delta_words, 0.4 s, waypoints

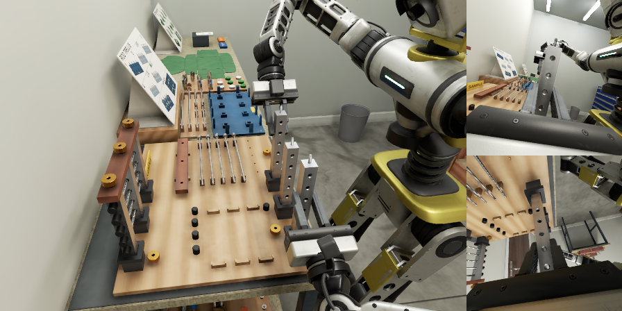R 108 373 647, 9 71 -70, 99 0 13, 24. L 136 402 432, -12 -26 96, 99 0 12, 24. Base. Camera 1419, 0 57 82, 100 1 0

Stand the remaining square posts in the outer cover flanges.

R down 23 tipaway 0 close 24 L down 23 close 24
